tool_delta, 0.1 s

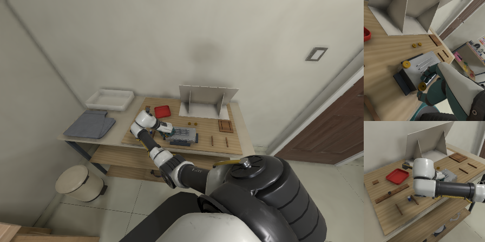R -95 637 494, 0 100 0, 95 0 31, 31, tips 15 23 124, 24 70 126, 7 70 125, -10 41 66, -21 39 60. Base. Head -39 45. Camera 719, 0 72 70, 100 0 0

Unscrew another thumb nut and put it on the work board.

R500499501500499496487t500506501i500494500m500495500r500500500l500500500 B500500500
